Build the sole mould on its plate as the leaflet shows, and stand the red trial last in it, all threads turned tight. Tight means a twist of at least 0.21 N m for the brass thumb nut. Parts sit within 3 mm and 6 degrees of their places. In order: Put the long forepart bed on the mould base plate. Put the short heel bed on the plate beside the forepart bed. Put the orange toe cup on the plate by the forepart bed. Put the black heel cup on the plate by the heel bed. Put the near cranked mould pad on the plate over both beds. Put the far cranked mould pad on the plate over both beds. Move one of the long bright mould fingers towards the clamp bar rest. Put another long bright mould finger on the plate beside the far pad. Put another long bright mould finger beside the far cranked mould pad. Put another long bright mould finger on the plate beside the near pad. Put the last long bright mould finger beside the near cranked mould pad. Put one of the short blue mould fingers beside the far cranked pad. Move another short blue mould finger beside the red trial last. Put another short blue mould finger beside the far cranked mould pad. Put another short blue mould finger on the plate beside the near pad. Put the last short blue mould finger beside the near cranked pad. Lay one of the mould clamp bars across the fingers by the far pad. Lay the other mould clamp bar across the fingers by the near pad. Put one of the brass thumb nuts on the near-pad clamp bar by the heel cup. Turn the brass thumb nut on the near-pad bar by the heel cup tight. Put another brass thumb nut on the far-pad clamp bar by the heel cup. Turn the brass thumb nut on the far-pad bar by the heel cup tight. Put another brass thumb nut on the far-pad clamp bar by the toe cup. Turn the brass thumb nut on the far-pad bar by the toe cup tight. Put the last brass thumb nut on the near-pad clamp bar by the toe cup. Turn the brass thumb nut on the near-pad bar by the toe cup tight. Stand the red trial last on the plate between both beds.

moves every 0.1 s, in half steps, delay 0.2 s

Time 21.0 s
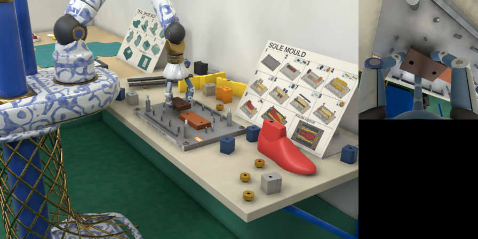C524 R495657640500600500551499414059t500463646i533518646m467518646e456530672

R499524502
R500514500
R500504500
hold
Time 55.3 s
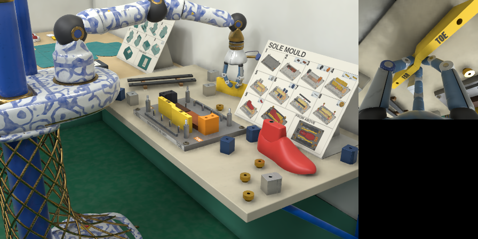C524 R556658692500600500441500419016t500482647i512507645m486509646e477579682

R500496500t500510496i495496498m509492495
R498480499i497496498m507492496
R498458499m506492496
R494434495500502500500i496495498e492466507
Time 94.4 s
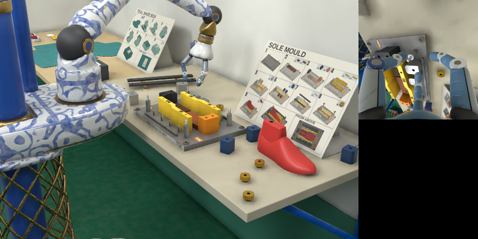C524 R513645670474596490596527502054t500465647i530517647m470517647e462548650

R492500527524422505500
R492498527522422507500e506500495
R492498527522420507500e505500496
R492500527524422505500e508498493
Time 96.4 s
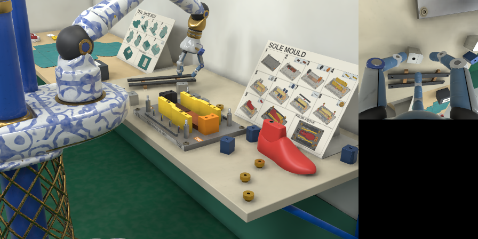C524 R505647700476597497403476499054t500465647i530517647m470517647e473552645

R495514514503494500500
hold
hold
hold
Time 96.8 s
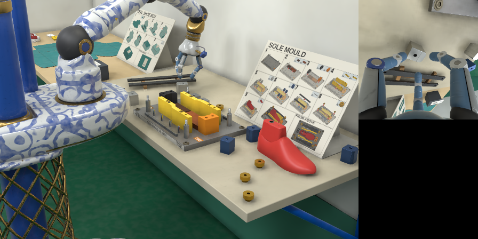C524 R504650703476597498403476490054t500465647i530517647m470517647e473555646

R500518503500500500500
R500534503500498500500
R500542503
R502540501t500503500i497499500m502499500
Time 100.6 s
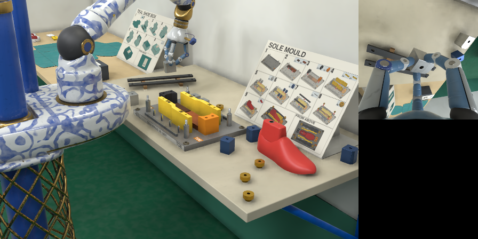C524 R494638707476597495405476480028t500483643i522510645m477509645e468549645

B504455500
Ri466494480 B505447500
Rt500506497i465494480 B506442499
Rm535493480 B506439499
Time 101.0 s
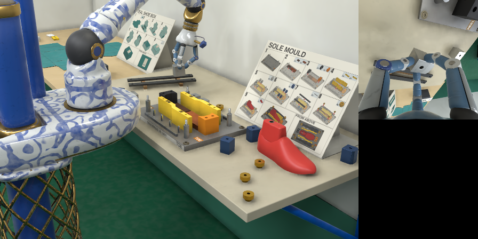C524 R505638691476597495405476480029t500482643i522510645m477509645e480549629

B506435500
Ri466494481m535494481 B506435500
Rt500505498i466495481 B506435500
B506437500
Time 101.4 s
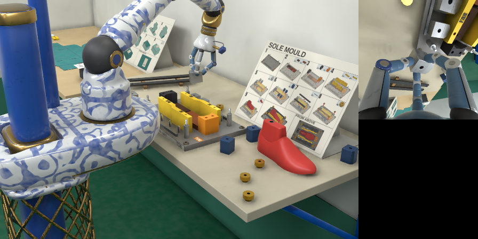C524 R522638668476597495405476480029t500482643i522510645m477509645e497549607

B506441500
B505447499
Rt500504498m535494480 B505452499
B504460500
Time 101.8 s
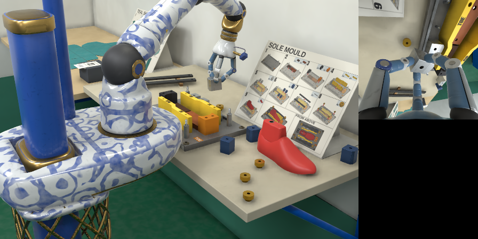C524 R538638647476597495405476480029t500482643i522510645m477510645e512549586

Ri465496480 B503469500
B502479500
Rm536495480 B501489500
Rt500503499
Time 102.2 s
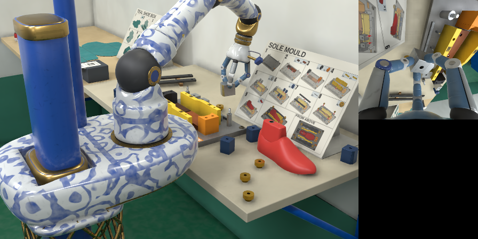C524 R547638636476597495405476480029t500482643i522510645m477510645e521549574

hold
hold
hold
R491494496498510499500
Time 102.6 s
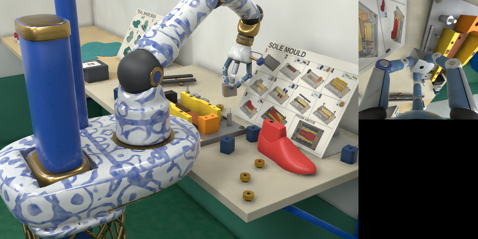C524 R547638635476597495405476480029t500482643i522510645m477510645e521549573

R479490494496522495500
R472488491496532492500
R467486490494540491500
R457484487493554490500
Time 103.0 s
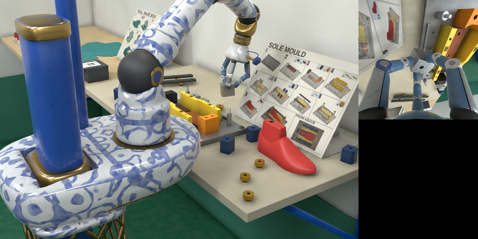C524 R544638634479598497402479495029t500482643i522510645m477510645e517543572

R447482484494564488500
R441480482495570486500
R438478483497576488500
R438478483498576489500
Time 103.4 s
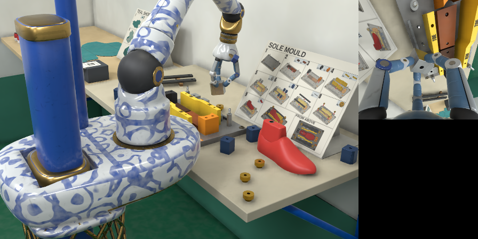C524 R533635631488599501409489541029t500482643i522510645m477510645e505531569

R436480481500576490500e423460482
R437480480502576491500i465495480e423464482
R438480483503576492500
R441480482506576492500
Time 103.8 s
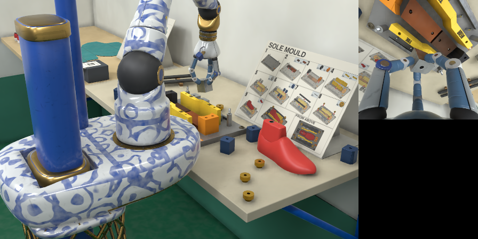C524 R519631627499600505447495585029t500482643i522510645m477510645e489522565

R439480481506574492500
R436480481510574493500
R438482483512576494500
R439482481514576495500t500502499
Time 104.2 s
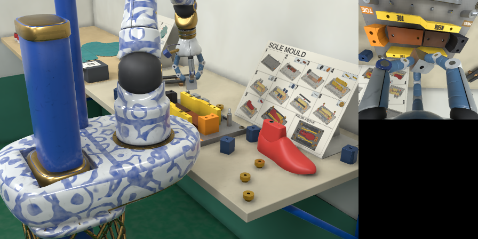C524 R506628624510599510501490600029t500482643i522510645m477510645e474516558

R438482483516576495500
R438486483518572496500e434494467
R442492484517566498500
R453502486517558498500
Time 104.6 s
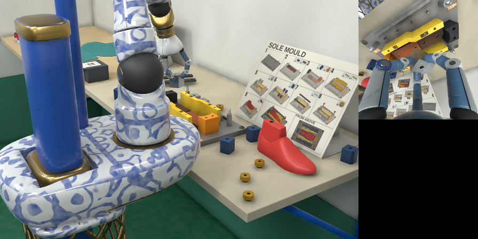C524 R493625620520597514554478581029t500482643i522510645m477510645e461513550

R460512490517548498500
R463528489511534498500
R466546489506520499500
R478566493503508500500
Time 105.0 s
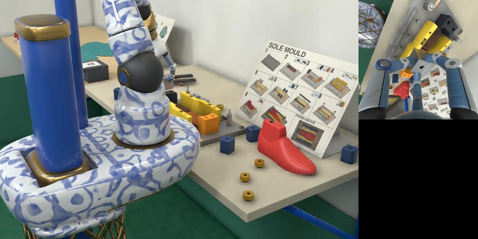C524 R483628618527595516579469554029t500482643i522510645m477510645e450515548

R488580496
R497568498
R500546497500500500500
R500522497
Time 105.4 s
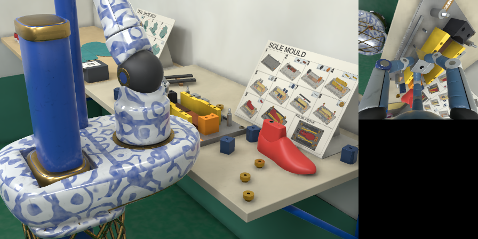C524 R480644617528595516580468550029t500482643i522510645m477510645e444523557

hold
hold
R500496500
R502498501
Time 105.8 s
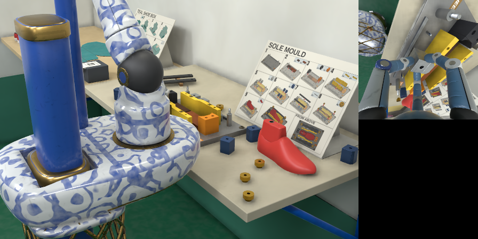C524 R480647616528595516581468550029t500482643i522510645m477510645e444524559

R508508506502500501500
R514518508500500503500
R511522506t500502500
R503522502
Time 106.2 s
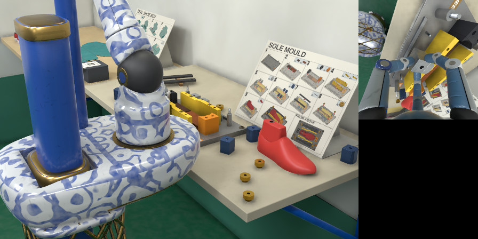C524 R482650618526595516581469550029t500482643i522510645m477510645e446526562

R498520499
R500520497t500502499
R501512498
hold
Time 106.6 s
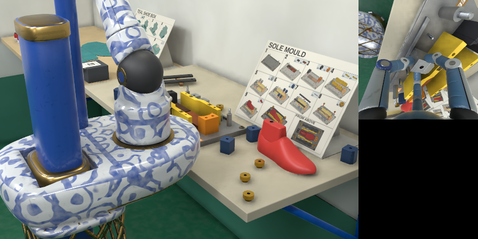C524 R482655618526595516581469550029t500482644i522510645m477510645e446529566

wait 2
R500500500t500501500i481495492m520495492
R500498500t500500501i499500500m501500500
Rt500499500i501501500m499501500
Rt500498500i501501500m499501500
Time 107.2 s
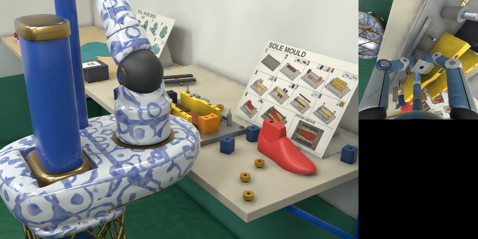C524 R482656618526595516581469550030t500482644i523510646m476510646e446529566

Rt500498500i501501500m499501500
Rt500497500i501502500m499502500
Rt500496500i503503500m497503500
hold
Rt500496501i501501500m499501500
Rt500495501i500501500m501501500
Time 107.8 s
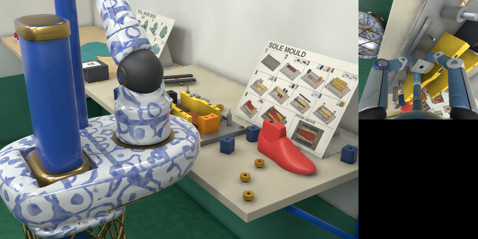C524 R482656618526595516581469550040t500477644i527513646m472513646e446529566

Rt500494502i500502501m501502501
Rt500495502
hold
Rt500498500i500501500m500501500
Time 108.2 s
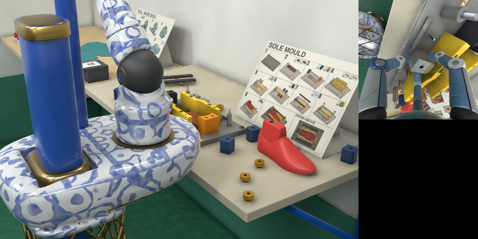C524 R482656618526595516581469550046t500470646i527515647m473515647e446529566

Rt500499500
R499490502t500499500
R498472503
R492458514499496502500
R484448531499490502500
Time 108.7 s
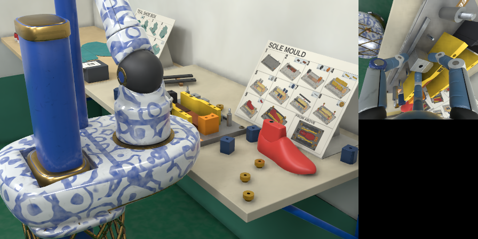C524 R482653618526595516581469550047t500469647i527516647m473516647e446527565

R474452551496474502500t500496500i503502500m497502500
R463464568490448503500
R460478582489432504500
R455488592491424506500
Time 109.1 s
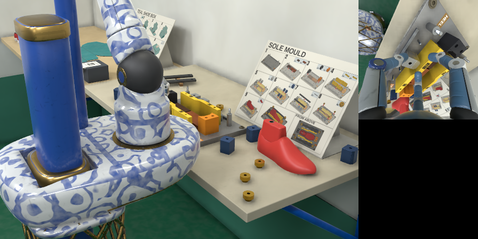C524 R476644629521596517568473568052t500466647i529517647m471517647e450524563

R452496592494422505500
R454500590498422506500
R454502590500422507500e544542551
R454504590502422507500
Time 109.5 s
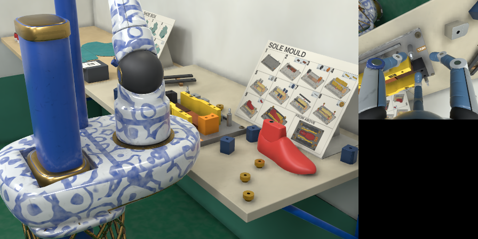C524 R465642649507598519520480596054t500465647i530518647m470518647e460530573

R454512586506428505500
R463520575508440503500
R472528557505460504500
R482536534503482502500
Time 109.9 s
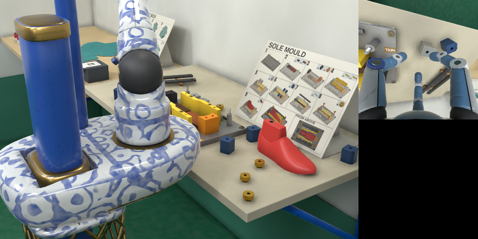C524 R456644668494598521469478592054t500465647i530518647m470518647e467542584

R489530517
R495514506
R500504500502500501500
hold
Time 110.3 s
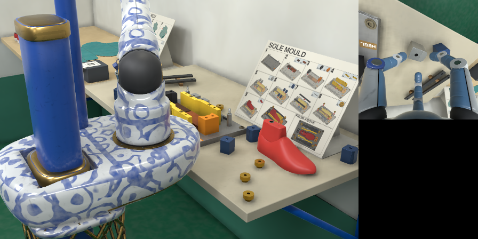C524 R453650673491597521462477589054t500465647i530518647m470518647e467549588

hold
R500518500502500501500
R500534500
R502542501
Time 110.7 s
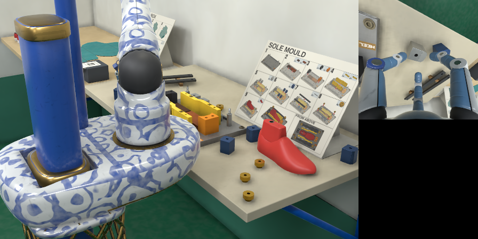C524 R453652673491597522462476589054t500465647i530518647m470518647e468550589

R500540500t500503500i498498500m503498500
R500532500t500508500i493496500m507496500
R500520500t500512500i490494500m511494500
R500510500t500512500i489494500m511494500
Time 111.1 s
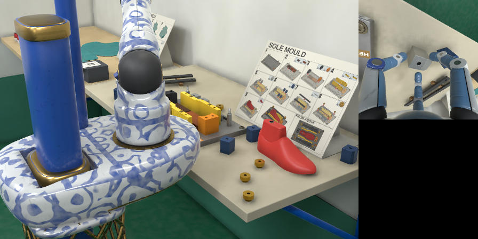C524 R453660673490597522462476589049t500468647i528516647m472516647e468555591

Rt500504500i497498500m503498500
Rt500503498i491496496m508496496
Rt500511493i479489488m520489488
R500496500t500521488i469484480m531483480
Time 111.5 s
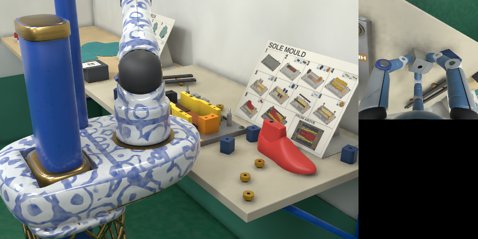C524 R453661673490597522462476589036t500476647i525513648m476513648e468556591

R501478498
R500452500i470488483m531486482
R500424497t500513493i470491483m531489481
R502404494t500511494i469491483m532489481
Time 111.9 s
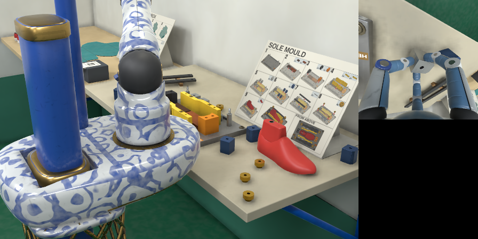C524 R453657673490597522462476589027t500484642i523508645m477508646e468553590

R509398482500504500500i469492483m532490481
R514402468499514502500t500511495
R517424458494536501500m533490481
R522446451492558501500t500510495i468492482m533490480
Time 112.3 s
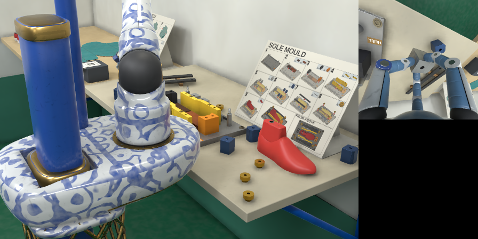C524 R455637669491597523466476591027t500484642i523508645m477509646e469539583

R525466444493570500500
R530476437494576498500i467492482m534490480e458460456
R531484433494580498500t500509495m534490479
R532492429497582498500i467493481
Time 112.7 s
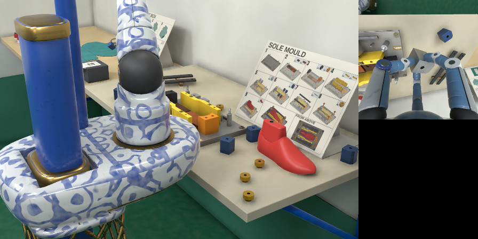C524 R460629657502598520513480597027t500484642i523508645m477509646e463529573

R533502430501582496500t500509496
R532510431502580494500t500508496i466493481
R529518436505576494500m534491480
R525530444505568494500
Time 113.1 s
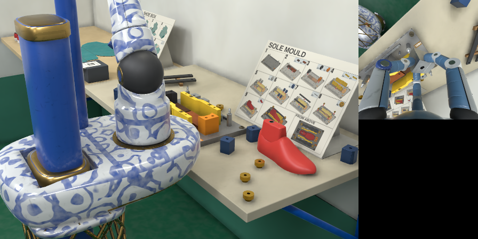C524 R468630642514598515566479572027t500484642i522508645m477509646e455524564

R522550454504542495500t500507497i466493480m534492480
R520568460
R512562474i466494481m535492479
R504546488500500500500t500507497
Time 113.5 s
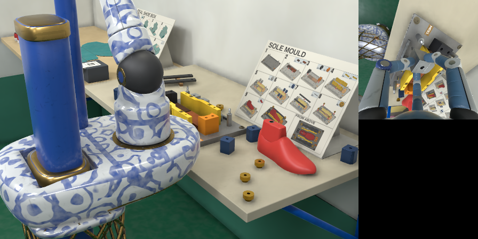C524 R473641631521597512585475546027t500484643i522509645m477509646e449525564

R501524496t500506497
hold
Rm534493480
Rt500505498
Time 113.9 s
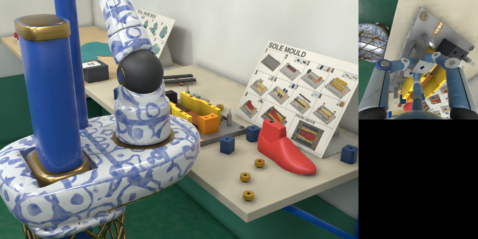C524 R473648630521597512585476546027t500484643i522509645m477509646e449528567

R500496500500500497500i465495481m535493480
R497496498503498492500m535493479
R495496496507496488500t500505498
R494496495507496485500t500504498i466495481m535494479
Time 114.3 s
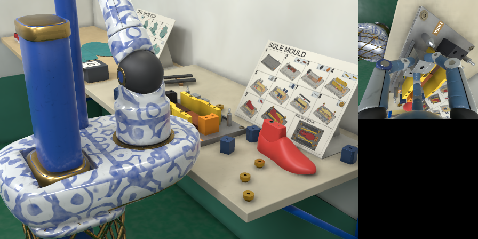C524 R473648630524596513585473546028t500483643i522509645m477509646e447528566

R494496495507496485500
Ri466496481
Rt500503498
Rt500503499m536494479
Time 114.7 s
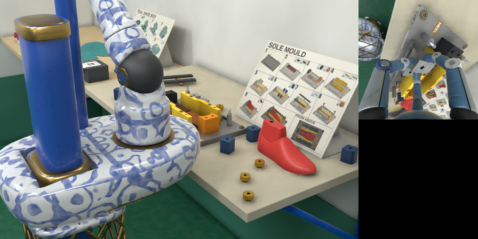C524 R472648629532593517580464547028t500483643i522509645m477509646e440530563

hold
R500498500t500502499i465496481m536495479
R508508503
R514520508501498498500t500502499i465497481
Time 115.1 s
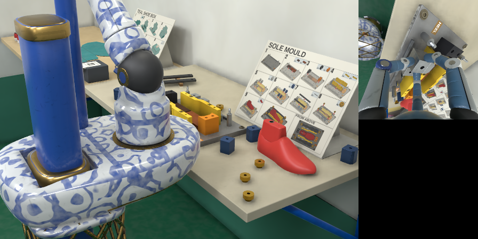C524 R473648629532593517580464547028t500483643i522509645m477509646e440530564

R511524506
R503522500
R498522499
R498522499t500502500
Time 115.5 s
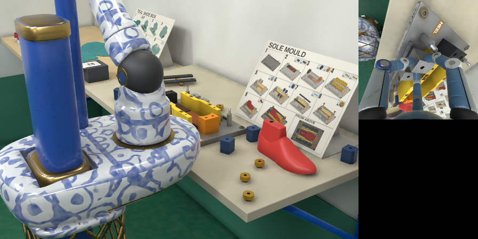C524 R475653630532593518580463548028t500483643i522509645m477509646e440533567

Ri466495481
R500504500i467493481m538496478
hold
hold
